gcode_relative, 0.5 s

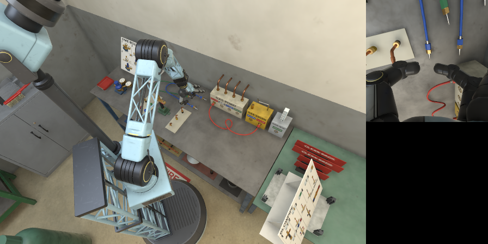R 471 565 115, 14 2 -99, 93 33 14, 26, tips 0 -26 158, 30 124 157, 0 24 160, -30 122 160. Base. Camera 278 -404 1344, 6 55 -84, 94 -32 -15

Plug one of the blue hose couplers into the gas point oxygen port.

G91 G1 X5.6 Y24.9 Z-40.2 A-0.9 B5.0 C-10.9 S26.3
